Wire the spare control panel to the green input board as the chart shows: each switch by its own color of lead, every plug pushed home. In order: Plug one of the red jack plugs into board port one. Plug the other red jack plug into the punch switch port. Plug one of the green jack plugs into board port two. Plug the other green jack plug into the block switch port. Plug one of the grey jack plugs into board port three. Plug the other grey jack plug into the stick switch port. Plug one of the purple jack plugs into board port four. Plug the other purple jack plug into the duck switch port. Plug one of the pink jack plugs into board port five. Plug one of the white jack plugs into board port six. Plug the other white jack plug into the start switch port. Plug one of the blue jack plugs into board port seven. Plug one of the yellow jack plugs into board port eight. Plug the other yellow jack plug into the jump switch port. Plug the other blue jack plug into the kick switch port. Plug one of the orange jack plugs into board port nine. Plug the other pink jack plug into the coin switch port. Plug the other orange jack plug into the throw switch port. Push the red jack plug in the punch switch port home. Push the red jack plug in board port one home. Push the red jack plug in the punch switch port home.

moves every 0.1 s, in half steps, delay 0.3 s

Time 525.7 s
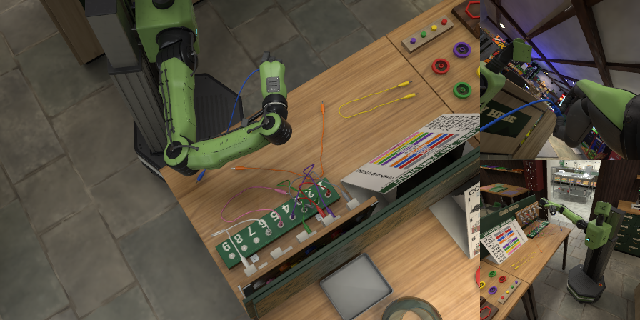C569 R500833450504566575495425566001t517535606i519557608m506545563r490543556e440853393

B519499467
R504500498 B525499456
Rt501503499i501497499 B530499448
Rt501503499i501497499 B535498440
Rt500502502i500498502m500499511r500497510 B493500512
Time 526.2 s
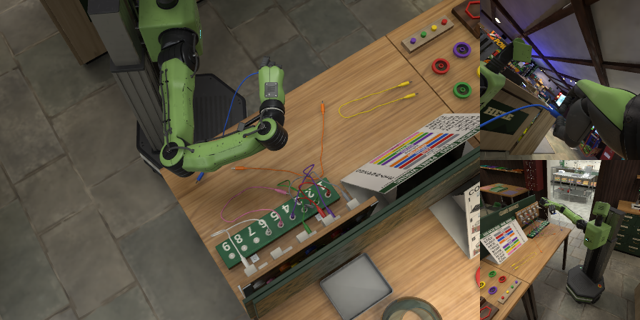C569 R500833445509566574499425566000t517537605i519555607m506545563r490543556e436853391

hold
R484496507t499503501
Rt500501499i500498499r500500501
Rt501504498i501495497m500500498r500500498
Rt501506496i501493495m500500497r500500497
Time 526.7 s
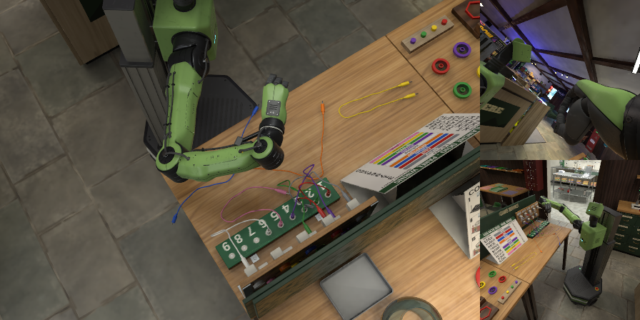C569 R504834437514566574505425566000t518540606i519552608m507543572r490540564e434853390

Ri501494496m500500497r500500497
R494496504m500500497r500500497
Rt501506497m500500497r500500497
Rm500500497r500500497
Rm500500497r500501497 B500500500
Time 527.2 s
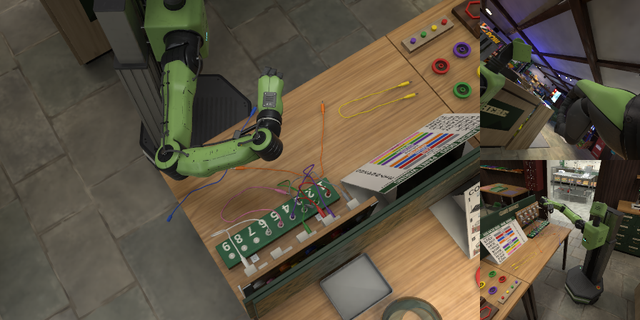C569 R500833440513566574503425566000t517541606i519551607m507544571r490540563e433853390

Rm500500497r500501497
Rm500500497r500501497
Rm500500497r500501498
Rm500501498
Ri501494497m500501498r500501499
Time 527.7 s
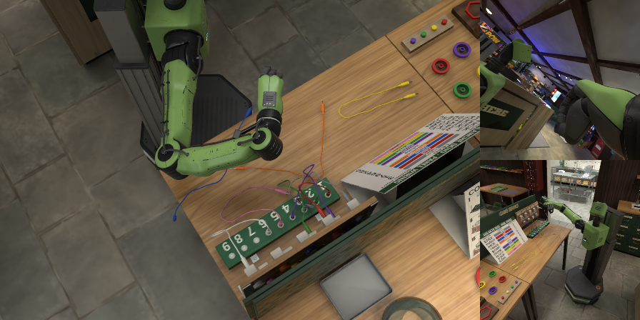C569 R500833440513566574503425566000t517541606i520551607m507544566r490541558e433853390

Rt501507496i501493496
Rt501508496i501492496
Rt501509495i501492495
hold
Ri501491495
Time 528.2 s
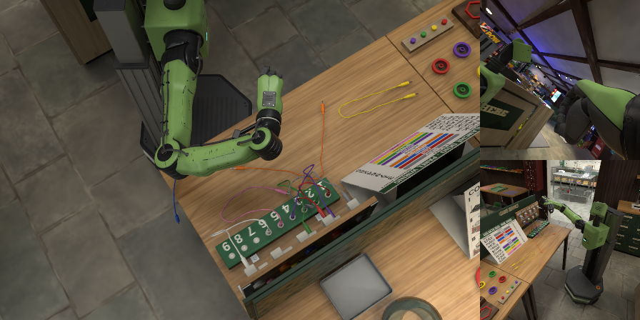C569 R500833440513566574503425566000t517541606i520551607m507545563r490543556e433853390

hold
Rt502510495
Rt502510494
Rt502510495i501492495
Rt502509495
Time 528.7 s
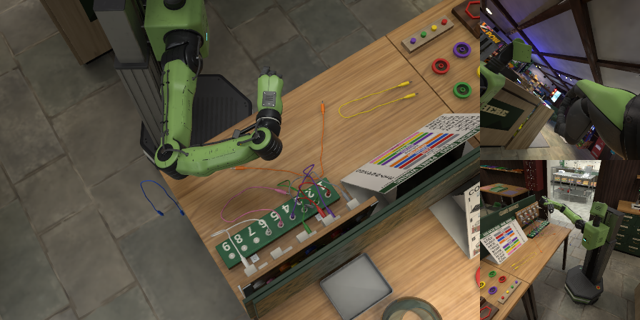C569 R500833440513566574503425566000t517541606i520550607m507545563r490543556e433853390

Rm500500501
Rr500500501
hold
hold
hold
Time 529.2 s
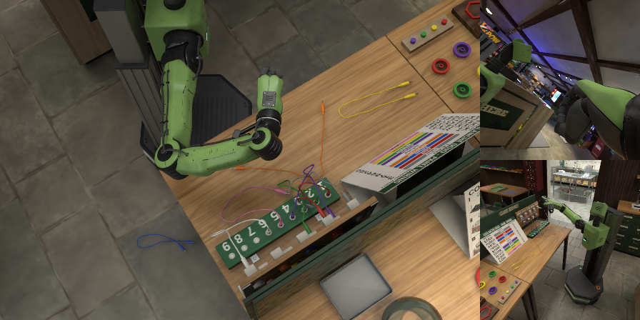C569 R500833440513566574503425566000t517541607i520550608m507545563r490543556e433853390

hold
hold
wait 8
R476528528490480499500i501493495
R447556554482462497500t501504497i500497497m500499502r500499502
R434568560480452495500t501496500i499507499m500499507r500498506
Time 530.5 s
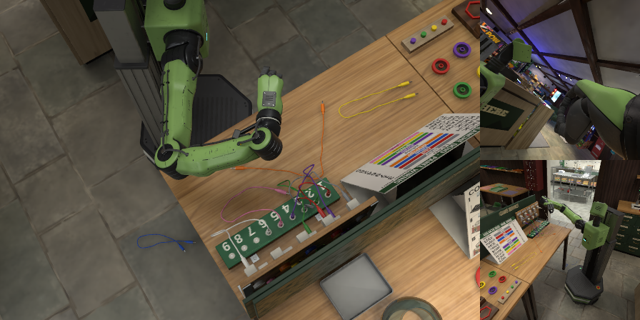C569 R500833440513566574503425566000t517541607i520550608m507545563r490543557e433853390

R427566553482450495500t501490501i499512500m500499506r500498508
R421564543484448497500t500489502i498511501r500498507
R418562533486448497500i499507501m500500502r500499504
R415558525488446497500t500497499m500500505
R415552520490446499500
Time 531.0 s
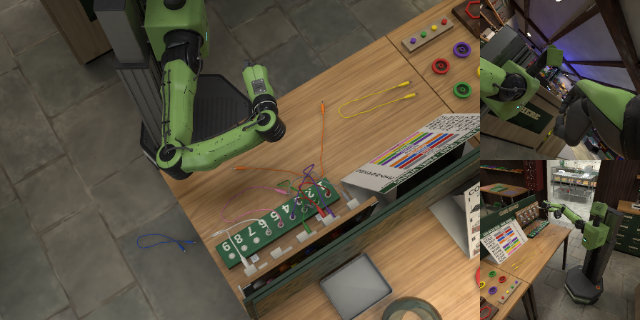C569 R484848452490576564475436573002t518535607i518560607m507543570r490540564e434854390

R415548512492446501500t500500499
R416544503496448500500
R424536497498450502500
R448524495498466502500
R478510497e500496500
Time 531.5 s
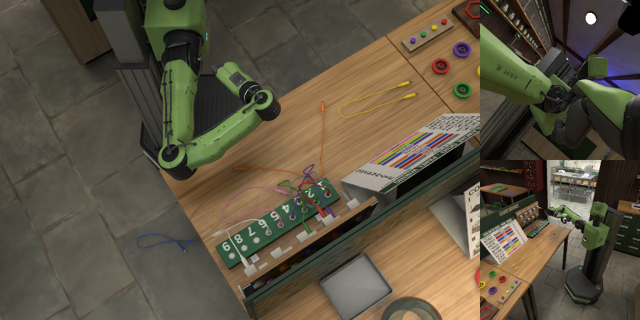C569 R461862457464582545441443557009t518530606i518564608m507543575r490540566e435854390

R496502498500498500500e498496500
Re498496500
hold
Re500498500
R502500500500500500500e496488502
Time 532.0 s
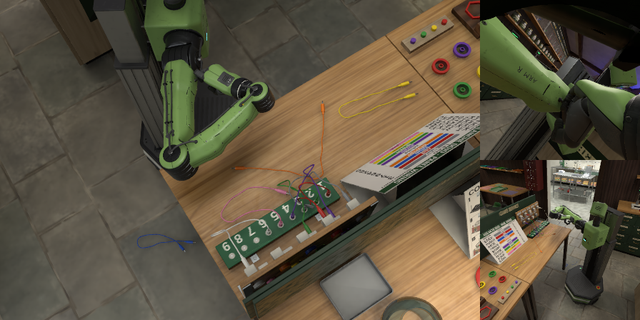C569 R451866456455582536431443545009t518530606i518564608m507543575r490540566e436855390

hold
hold
hold
hold
hold
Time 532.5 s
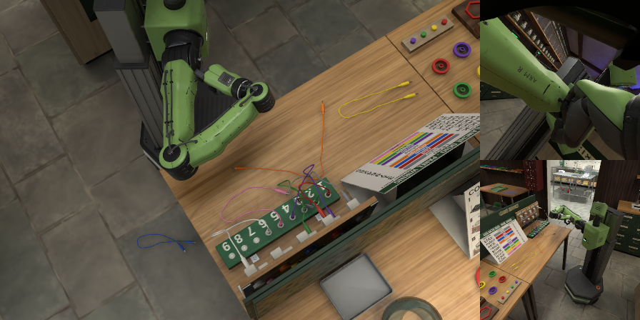C569 R451866456455582536431443545009t518530606i518564608m507543575r490540566e436855390

hold
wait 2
B496500496
B486500486
B472501472
Re506520498 B459502458
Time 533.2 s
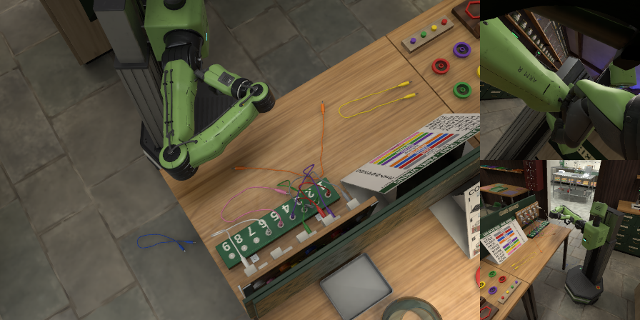C569 R451866456455582536431443545009t518530606i518564608m507543575r490540566e435855390

Re508530497 B449502448
R494500500e510538495 B442503442
Re512542495 B438504438
B437504437
B441503442
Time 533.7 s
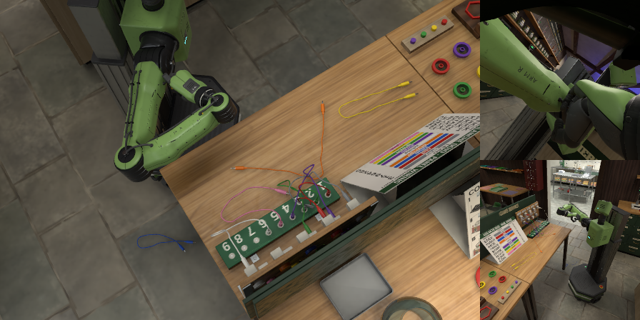C569 R424866453461582542438443554009t518530606i518564608m507543575r490540566e405854390

B447503449
B457502458
B470501470
R506500500e494480504 B484501484
Re491458509
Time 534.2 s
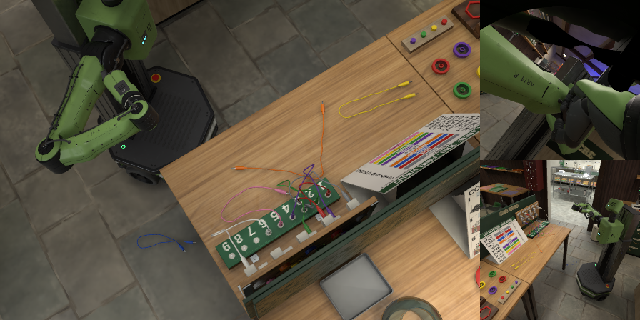C569 R378866458471582549451443566009t518530606i518564608m507543575r490540566e347860399

hold
hold
hold
hold
hold
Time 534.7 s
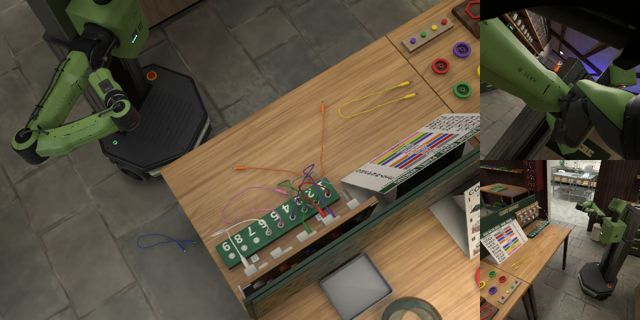C569 R371866459473582550454443568009t518530606i518564608m507543575r490540566e331855405

hold
R540504465516516507500
R575514427533534516500
R584534404537544520500
R570550401535546520500
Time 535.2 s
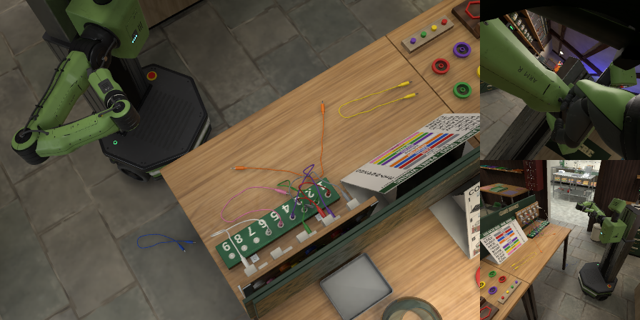C569 R371866459473581552455442568009t518530606i518564608m507543575r490540566e331855405

R554564404529546522500
R540578407528548524500
R526590408524548525500
R510600413522548525500
R495604420518548525500
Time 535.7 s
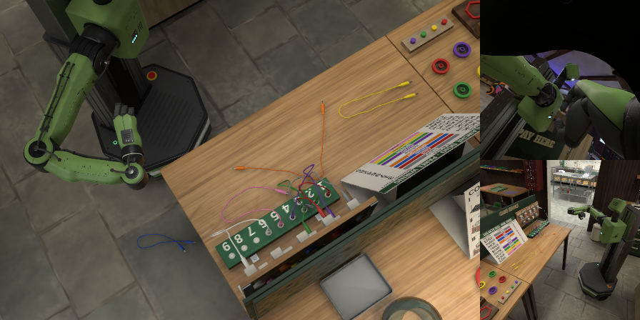C569 R390878435488555583494417555009t518530606i518564608m507543575r490540566e333869403

R483608429514548525500
R474610436512548525500
R464610440510548525500
R454610447506548526500
R449610455504548526500
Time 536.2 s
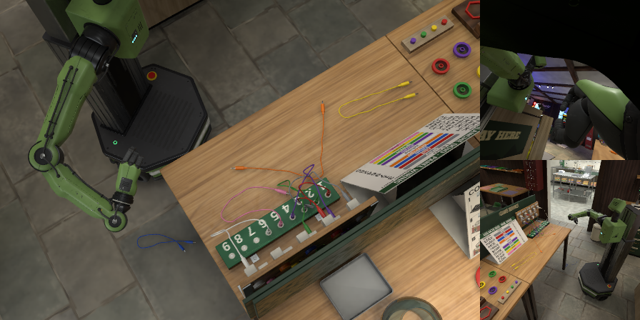C569 R391904414517539591534411532009t518530606i518564608m507543575r490540566e329883406

R445610461502548526500
R444608468500548526500
R444608472498548524500
R444608476496548524500
R445610480496548524500
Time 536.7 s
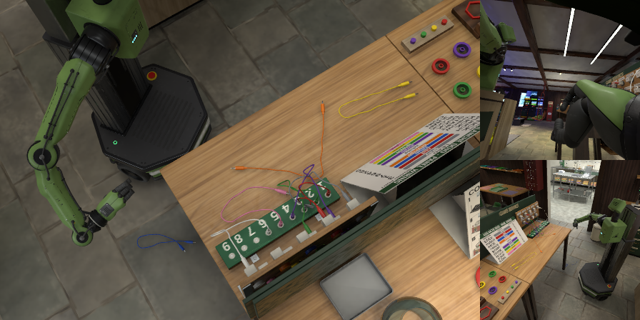C569 R379934401547541578562422504009t518530606i518564608m507543575r490540566e322894413

R447612481494548526500
R453616485492548527500
R459618489492546527500
R464620494492546527500
R470620498492544527500
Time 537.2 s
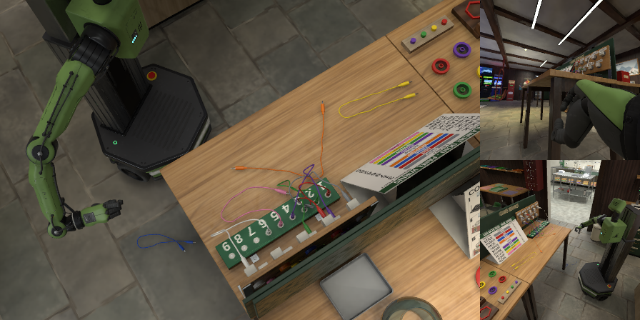C569 R365964394565556551574437475009t518530606i518564608m507543575r490540566e315905423

R476624504492542527500
R485624509492540529500
R491624517496538530500
R498624524498536530500
R506622534500534530500
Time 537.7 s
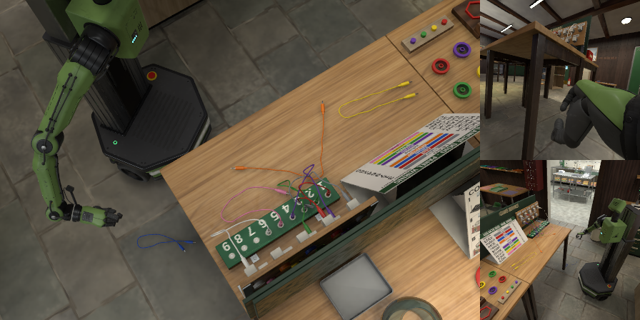C569 R356997393564574519571452449009t518530606i518564608m507543575r490540566e313918436

R515620543504530532500
R521612553506526532500
R528604556508522532500
R530590558510518527500
R528572554510514523500
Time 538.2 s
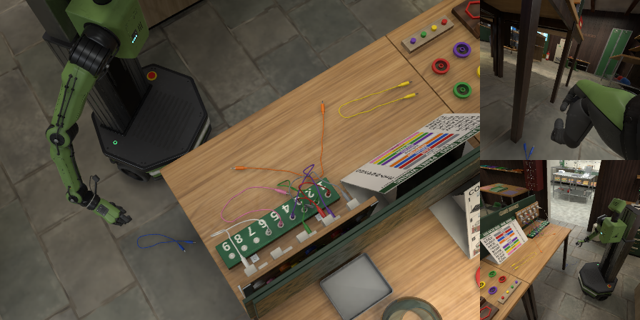C569 R357999401545589503562472427009t518530606i518564608m507543575r490540566e319932450

R516542533507508514500
R505514510502502506500
hold
R500498500
hold
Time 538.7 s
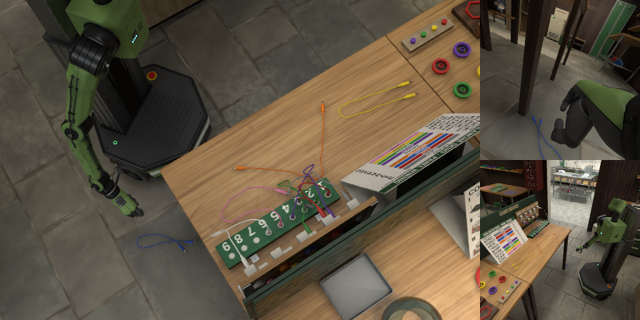C569 R362999413528596505556488418009t518530606i518564608m507543575r490540566e328941459

hold
R479480479484482507500
R459460461471462516500
R453450457465452518500
R460450463465452518500
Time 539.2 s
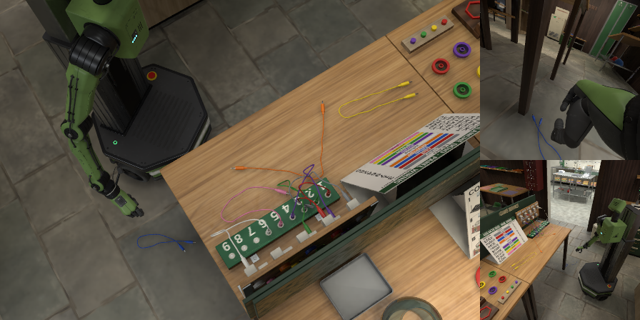C569 R362999413527596505557488419009t518530606i518564608m507543575r490540566e328940459

R466448464465450516500
R472448468465450516500
R476448473467450516500
R481448479467450516500
R487448485469450514500
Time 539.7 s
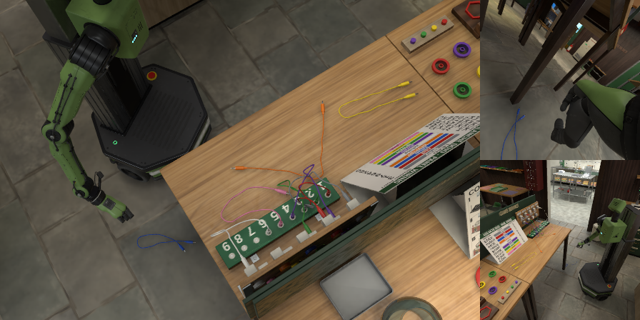C569 R350999401513597481588480457009t518530606i518564608m507543575r490540566e315931453

R493448488469448512500
R498448494469448512500
R500450500471446510500
R504450506472446508500
R509452511472446508500
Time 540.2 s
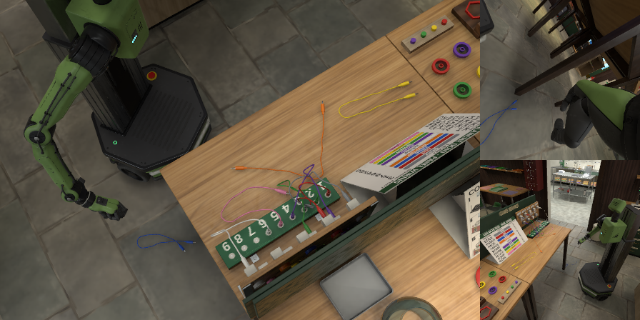C569 R347999396514590459599488508009t518530606i518564608m507543575r490540566e305918446

R511454519472444506500
R512458523476448504500
R509474515486468503500
R504490506496488500500
hold
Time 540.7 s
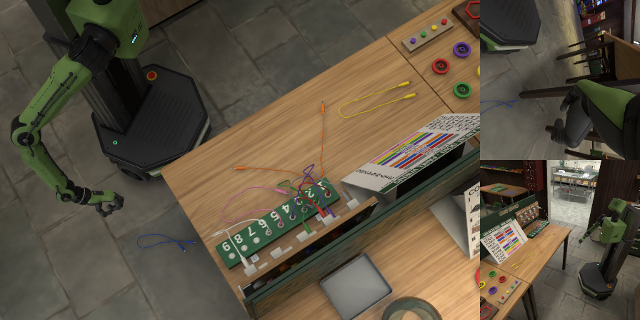C569 R349999398532579448583504556009t518530606i518564608m507543575r490540566e300904438

R498500500500500500500
R500500500 B501500501
B509500505
B524500513
B540500516
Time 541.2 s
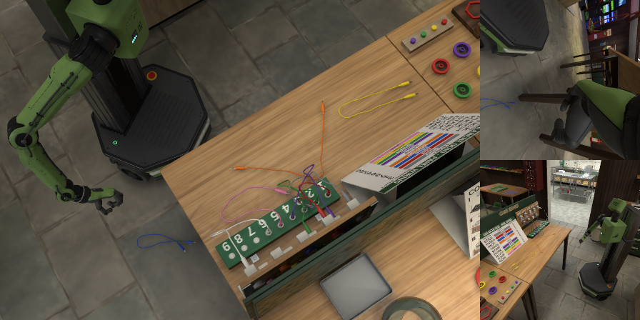C569 R351999400537577448577507564009t518530606i518564608m507543575r490540566e300900435

B550500515
B553500518
B549500518
B539499515
B525499508
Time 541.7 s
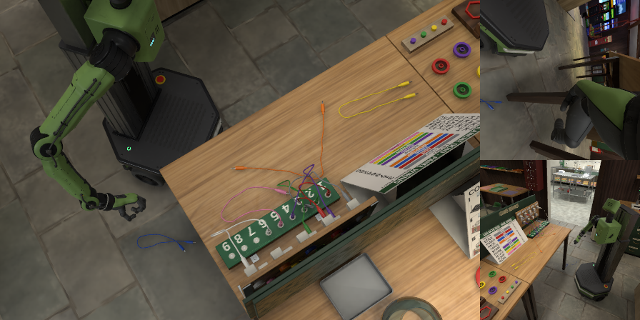C569 R377999393540577451571507570009t518530606i518564608m507543575r490540566e320900426

hold
hold
hold
hold
hold
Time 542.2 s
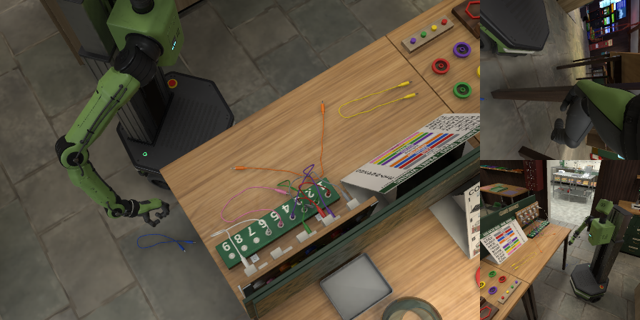C569 R395999388542577452569507572009t518530606i518564608m507543575r490540566e341900418

hold
hold
hold
B500500500
hold
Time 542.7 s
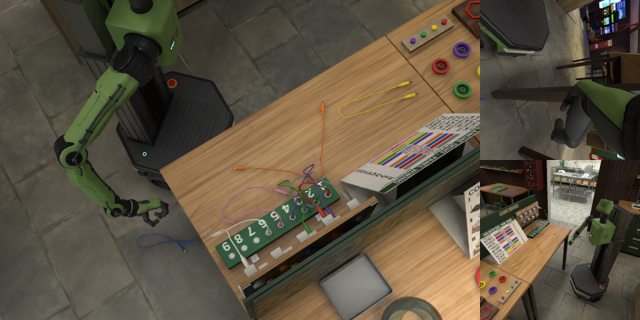C569 R396999388542577452569507572009t518530606i518564608m507543575r490540566e341900418

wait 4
R500502500
R500506500e500508500
R500514500e500514500
R500522500e500522498
R500528500e500528500
R500534500e500534500
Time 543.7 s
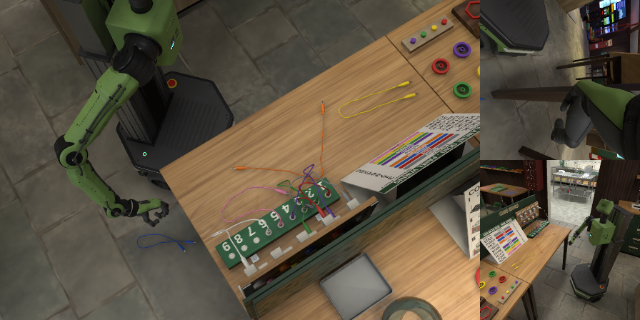C569 R396999388542577452569507572009t518530606i518564608m507543575r490540566e341902418

R500540500e500540500
R500546500e500546502
R500550500e498550504
R502556500e499554508
R502556500e499554508
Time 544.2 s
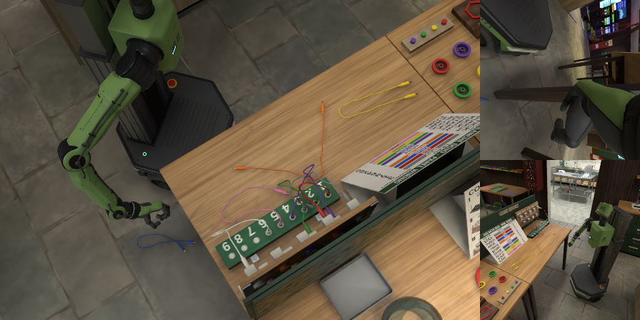C569 R396999388542577452569507572009t518530606i518564608m507543575r490540566e341909418

R502552498e498550504
R500548498e500544500
R502550500e500546500
R502550500e500546500
R502548498e500544500
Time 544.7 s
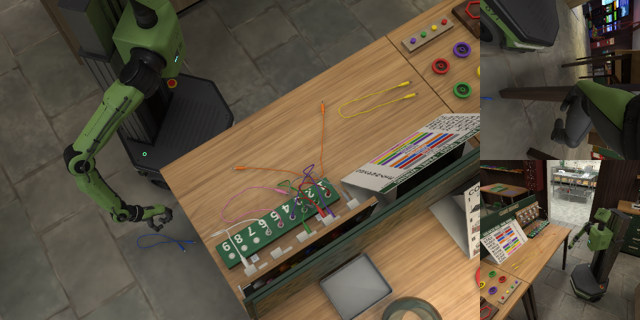C569 R396999388542576451570508571009t518530606i518564608m507543575r490540566e341925419

R500548498e500544500
R500548500e500546500
R500550500e500546502
R502550500e500546502
R502550498e500548502
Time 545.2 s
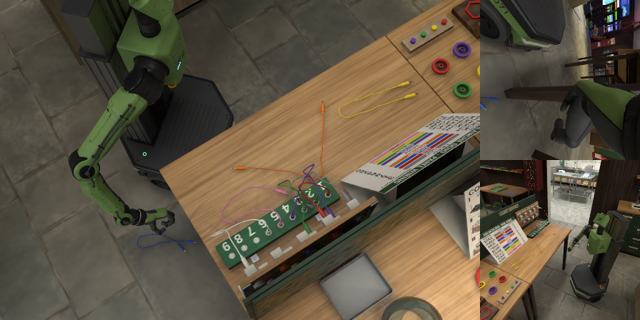C569 R396999388542576451570508571009t518530606i518564608m507543575r490540566e341935419

R502550498e500548502
R500552500e498548502
R500548500e500544500
R500548500e500544500
R502550498e500546502
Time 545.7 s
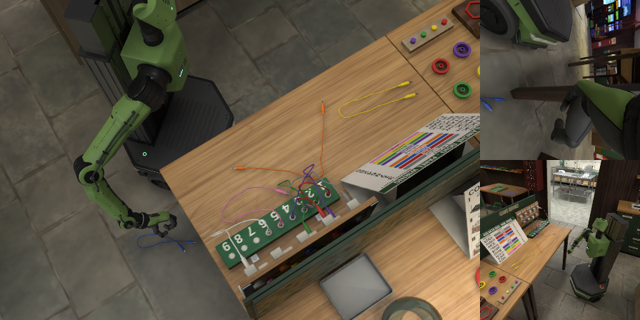C569 R396999388542576451570508571009t518530606i518564608m507543575r490540566e341948419

R502552498e500548502
R502550498e500546502
R500550500e500546502
R500550500e500546500
R500548500e500544500
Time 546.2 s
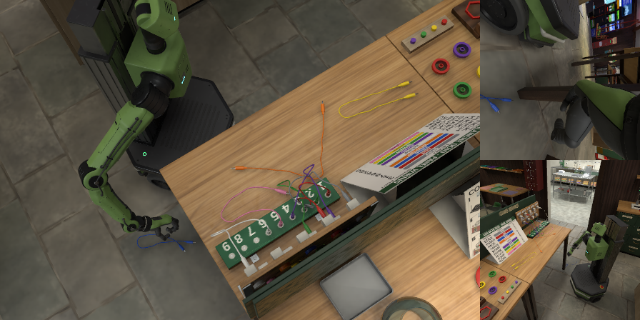C569 R396999388542576451570508571009t518530606i518564608m507543575r490540566e341960419

R502550498e500546502
R502548498e500546500
R500550498e500546500
R500550500e500546500
R502550500e500546502
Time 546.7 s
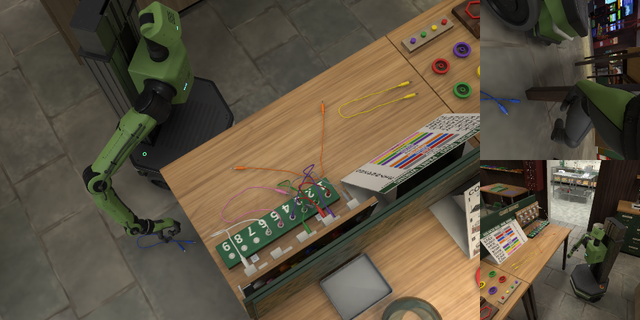C569 R396999389542576451570508571009t518530606i518564608m507543575r490540566e341973419

R502550500e500546502
R500548498e500546500
R500550498e500546502
R500548500e500546500
R502546500e500542498
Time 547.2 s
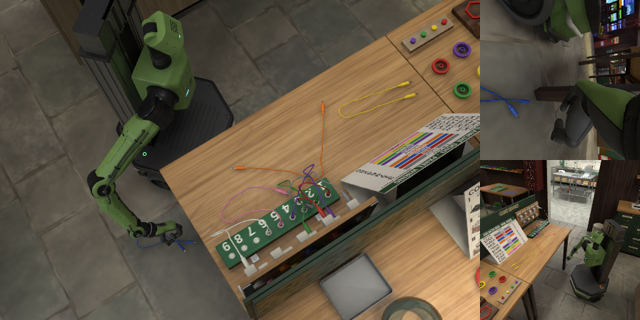C569 R396999389542576451570508571009t518530606i518564608m507543575r490540566e341985419

R502538500e502538494
R500530498e502530494
R500522500e502522498
R500516500e500516500
hold
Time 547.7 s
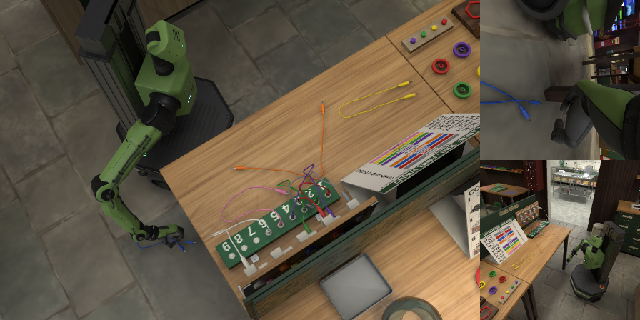C569 R396999389542577452569507572009t518530606i518564608m507543575r490540566e341997418

hold
hold
hold
hold
hold
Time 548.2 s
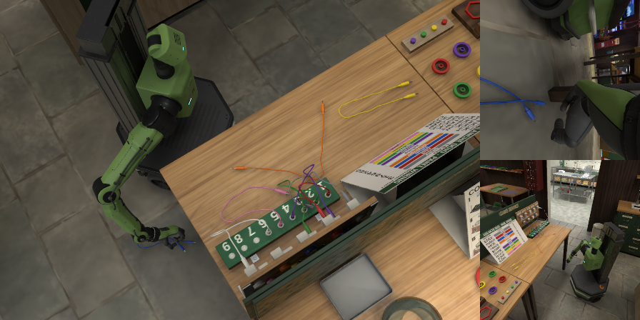C569 R396999388542577452569507572009t518530606i518564608m507543575r490540566e341999418

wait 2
R498504500
R498516500e500516500
R500532500e500532500
R502546500e500544502
R500552500e498550504
R500552500e498550506
R500546500e500544500
